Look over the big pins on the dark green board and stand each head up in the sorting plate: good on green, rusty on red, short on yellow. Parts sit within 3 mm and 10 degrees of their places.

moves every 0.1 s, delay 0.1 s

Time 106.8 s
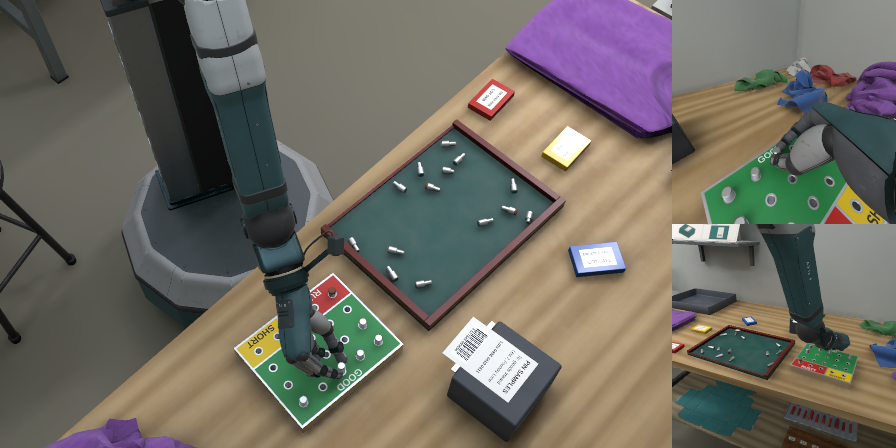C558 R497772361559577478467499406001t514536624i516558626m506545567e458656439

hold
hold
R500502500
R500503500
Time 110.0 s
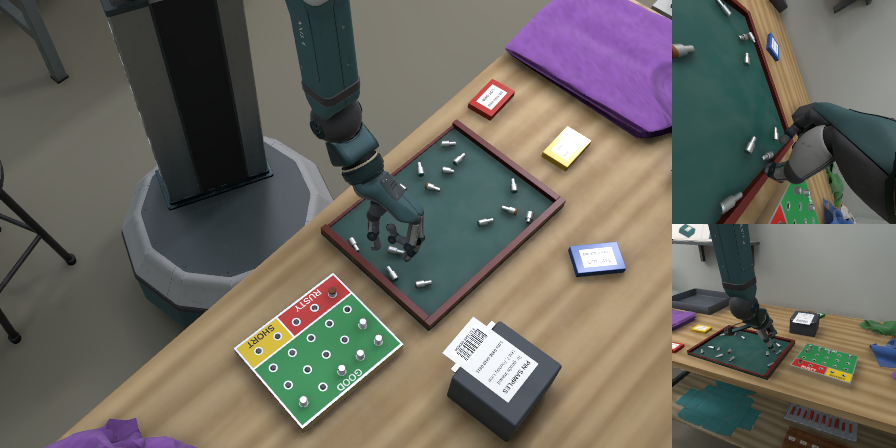C558 R519770411489592461592495461023t515520625i515573625m506543574e482636455

R503511511
R502505503
R501502501
hold
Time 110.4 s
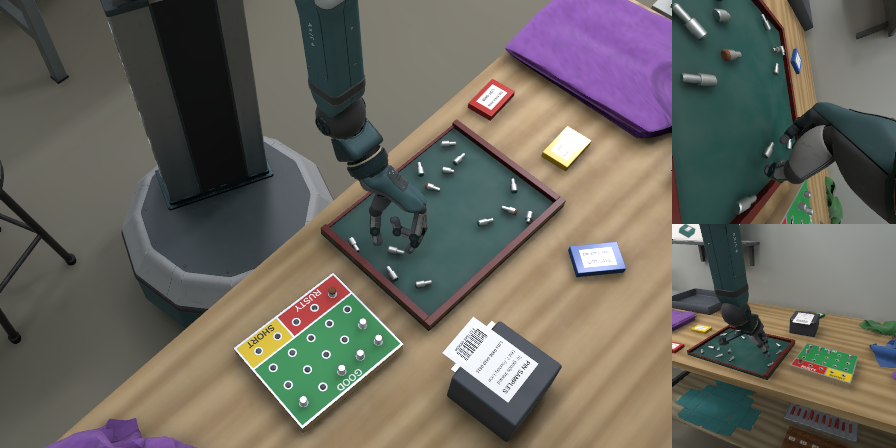C558 R520774415487589456596500472023t515520625i515573625m506543574e485640457

R500500500500500500500
R500501500
R502504500
R504508499
R504510499
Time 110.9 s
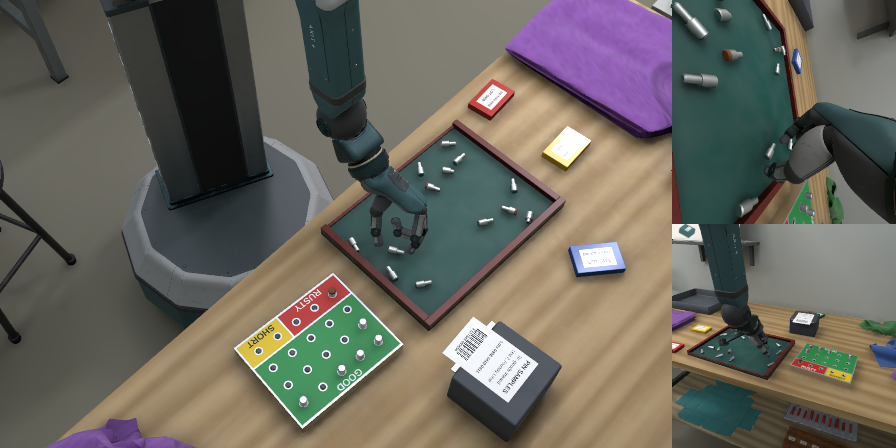C558 R520775415488589456596500472023t515520625i515573625m506543574e485640457

R502508500
R500505500500500500500
hold
R500501500
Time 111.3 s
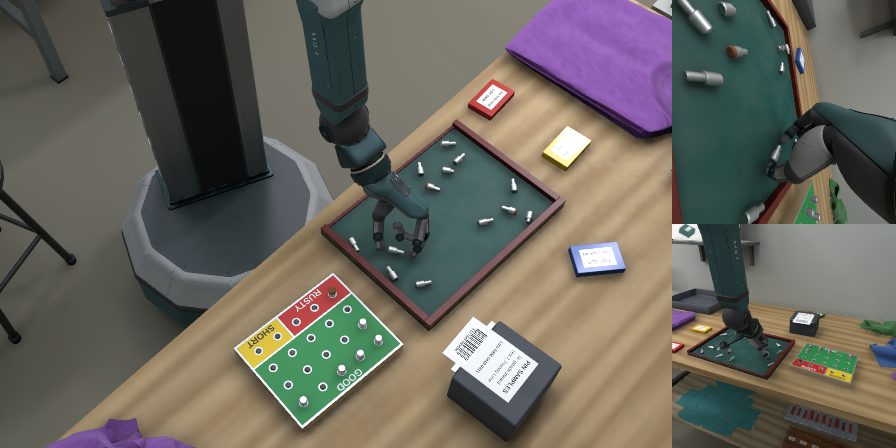C558 R521778415488589456596500472022t515521625i515573625m506543574e486644457

hold
Rt501505500i500496500
hold
Rt501506500i500496500
Rt501506500i500496500
Rt501506500i500496500
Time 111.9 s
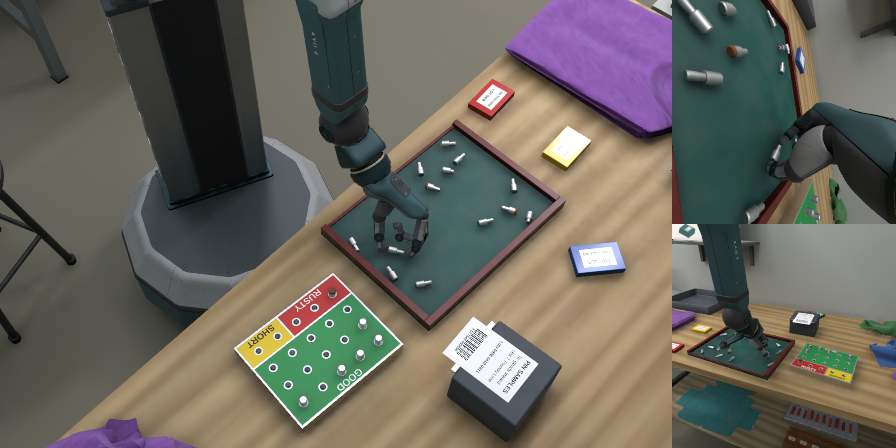C558 R521778415487589456596500472018t514524625i515570625m506543574e486644457

Rt501506500i500495500
Rt501506500i500495500
Rt501502499i500499500
R500501500501501500500t501502499m500500499
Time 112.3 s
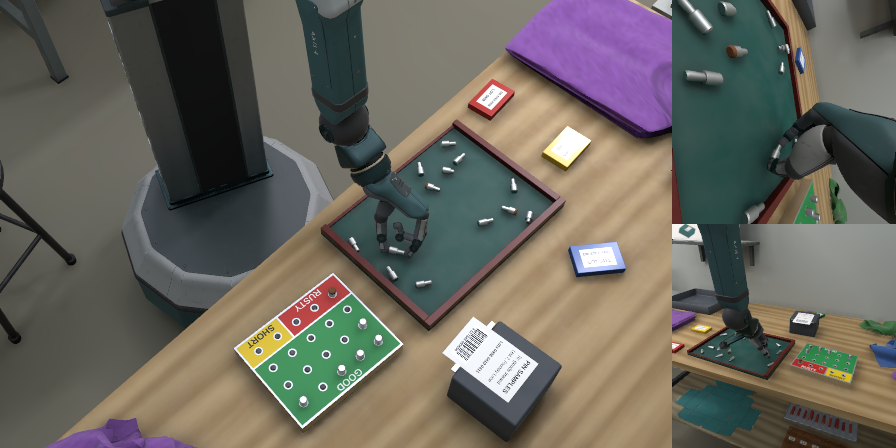C558 R521778415488589456596500472013t514527625i515567626m506543574e486643457

R500500499506506498500
R500500497512513496500
R500499495518522492500
R499499495521529488500
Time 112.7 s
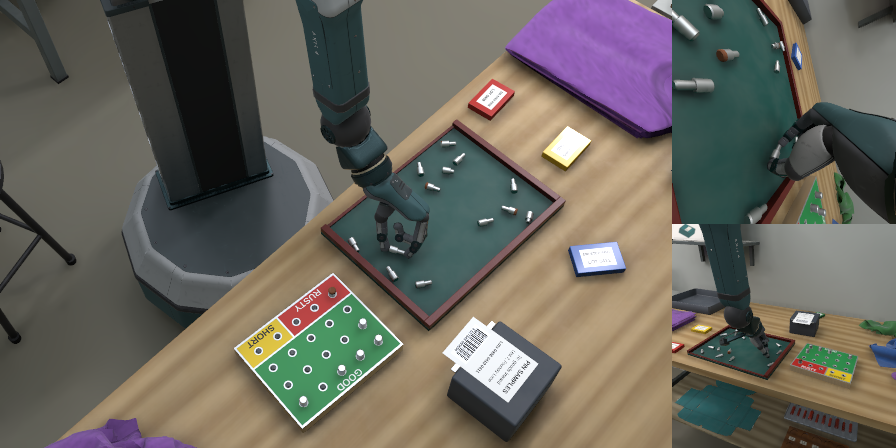C558 R521778415487593464593500464013t514527625i515567626m506543573e485643456

R499500495521533485500
R498500496519535484500
R496500496517535482500
R495501497514534480500
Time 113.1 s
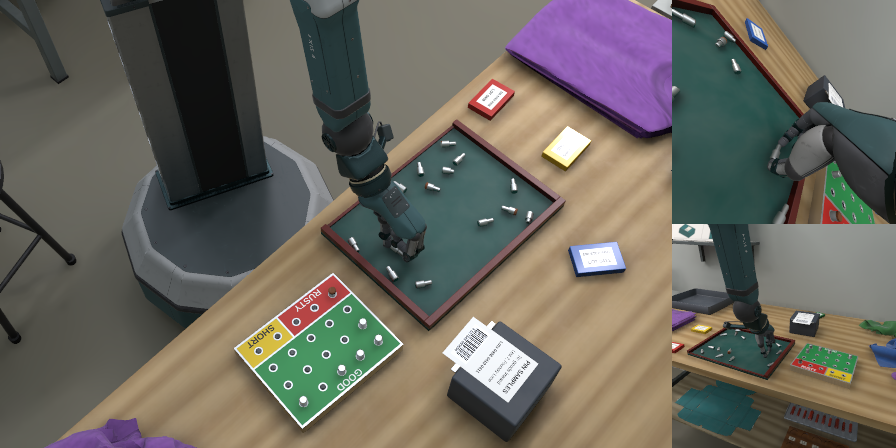C558 R521778414497600497569499428013t514527625i515567626m506543573e483641454

R495501498511533477500
R494501499510533475500
R494503501507531472500
R494504501505528471500
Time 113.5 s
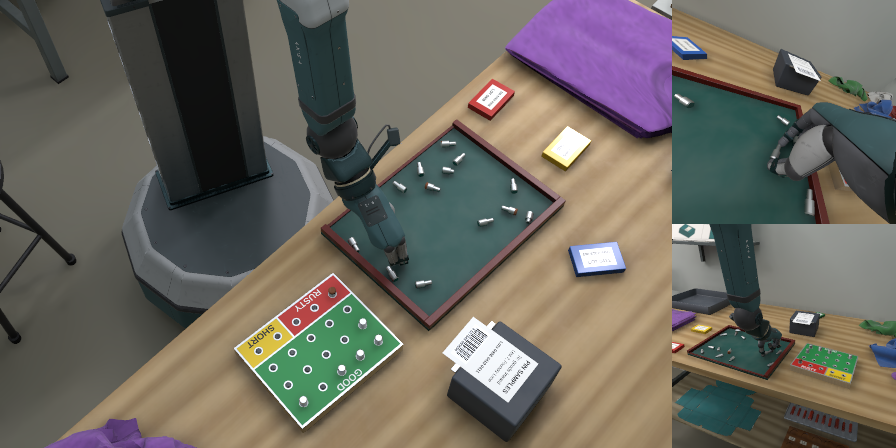C558 R521778414525596508533499406013t515528624i515567626m506543573e481643452

R494503502502521475500
R496503501500514481500
R498502501499507490500
hold
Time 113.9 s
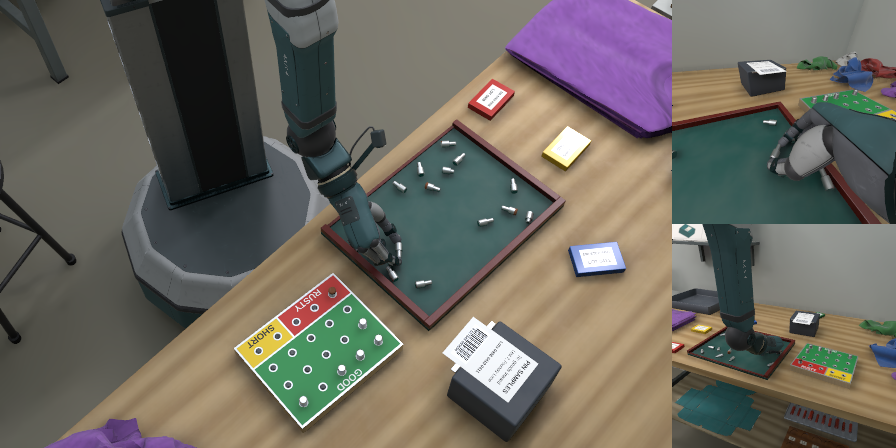C558 R520778414562578498497500400013t515528624i515567626m506543573e480651451

hold
R500500499500500500500m500500499
R500499499t500501500i500499500
R500493499t500499500i500501500m500500501
R499487500t500497500i500503500m500500501
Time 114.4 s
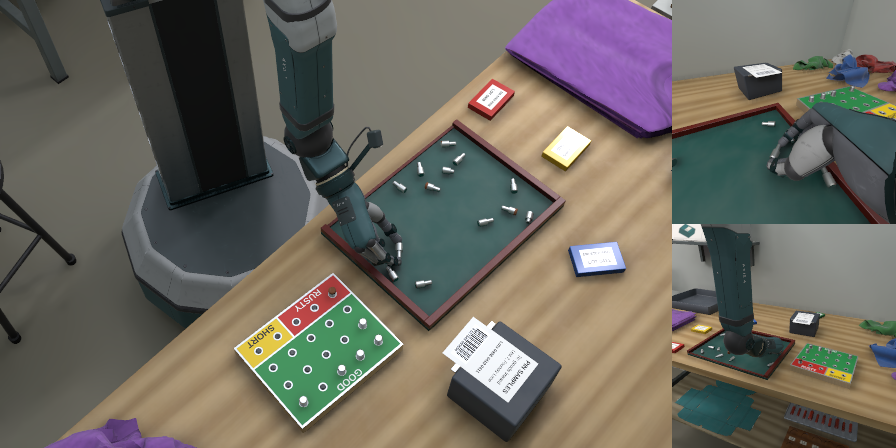C558 R520778414564576497495500400013t515528625i515568626m506543573e480652451

R499489500t500494500i500506500
Rt500494500
hold
Ri500500499
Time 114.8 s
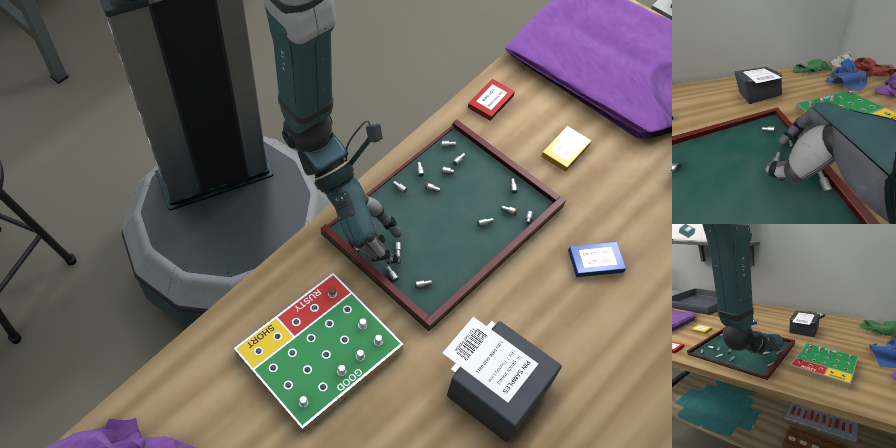C558 R520774414564576497495500400021t515522625i515573626m506543574e480649451

Rt500507500i500493500m500500501
R501498500497497503500t500506500i500494500
R501497500494492507500t500506500i500495500
R502496501488485515500t500502499i500497499
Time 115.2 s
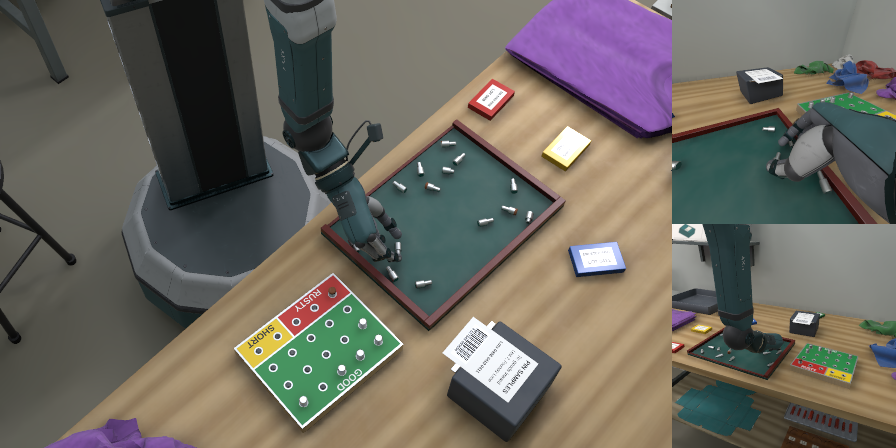C558 R520774414562578496498497400014t515526625i515568626m507543574e480649451

R503496502482478521500m500500499
R504496503478473525500i500498500
R505497504476471527500
R505498505475469528500m500500499
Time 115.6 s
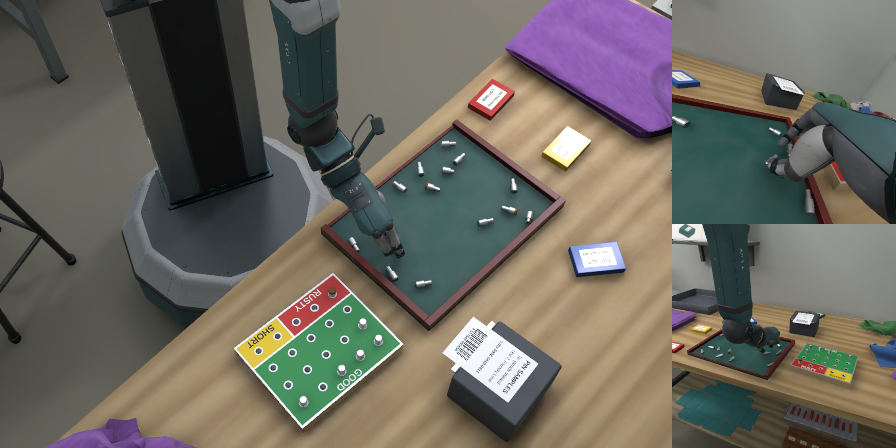C558 R520773414538592490533477408012t515528624i515566625m507543574e481645452

R504499506475469528500
R503500506474469528500
R503501506474470528500
R503503506473469528500
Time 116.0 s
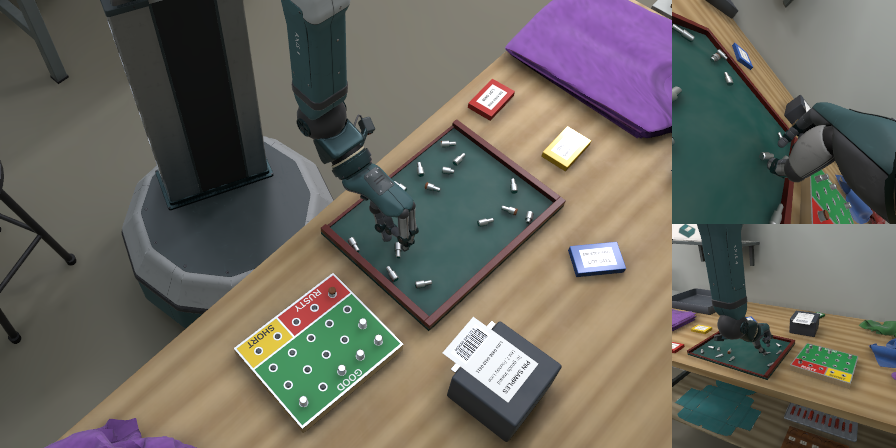C558 R520773416510594466577471443012t515528624i516565625m507543573e483644455

R502504506473470527500
R501505506475473524500
R500505505479478521500
R499504503486485514500
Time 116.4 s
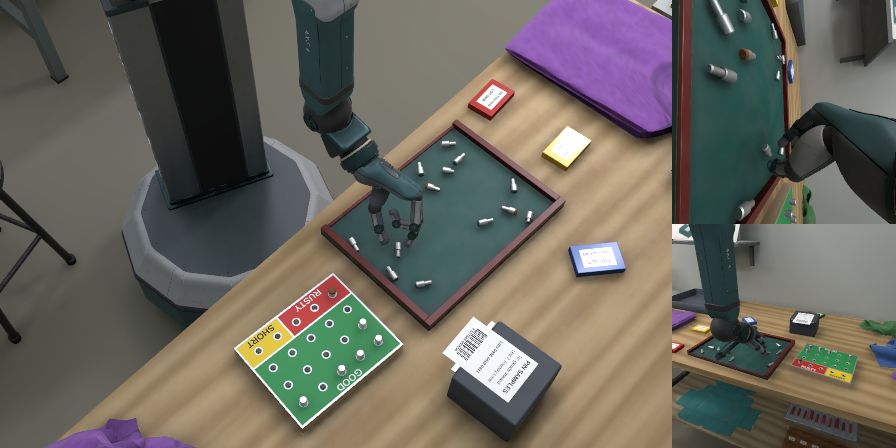C558 R520774417498576435599491486011t515528624i516565625m507543573e487646457

R500502501493492507500
R500501501497497502500
hold
R499501500500500500500
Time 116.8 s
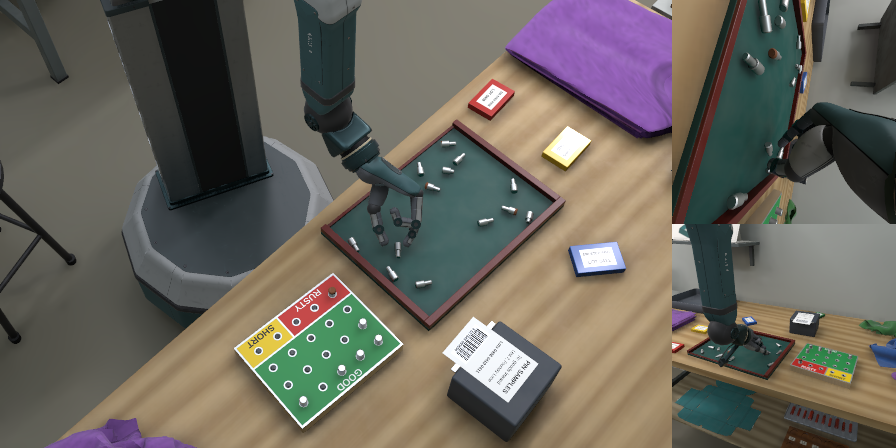C558 R520775417498569428600500497011t515528624i516565625m507543573e488647458

hold
R500501500
R502504500
R503507500
R502508500
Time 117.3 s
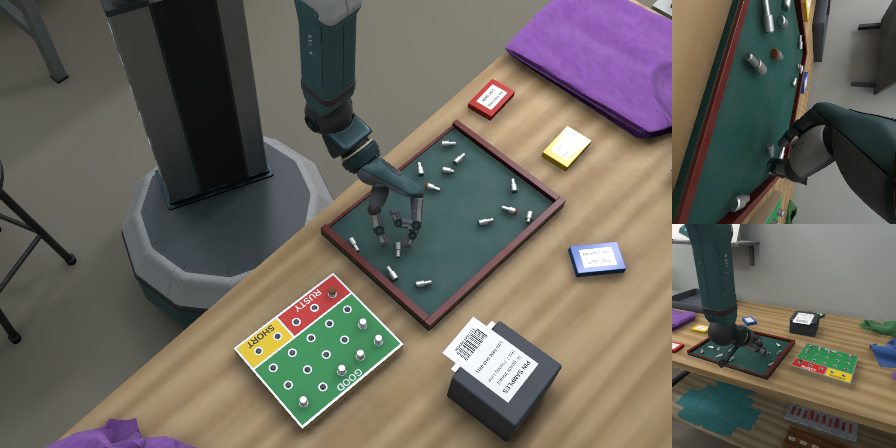C558 R521776417498569428600500497011t515528624i516565625m507543573e488648458

R501507500500500500500
hold
hold
hold
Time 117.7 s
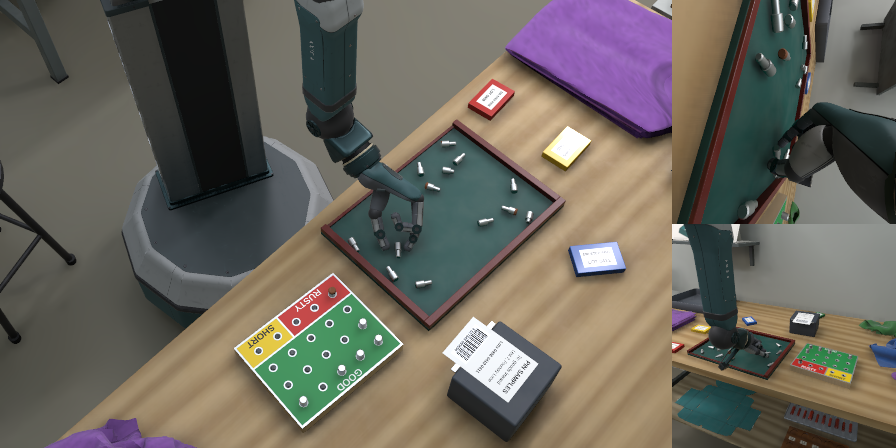C558 R521778417498569428600500497011t515528624i516565625m507543573e488651458

R499503501492497498500t500502501i500495500m500500502
R499505502486495496500
R499505502488496497500t500503501i500494500
Rt501505500i501494500
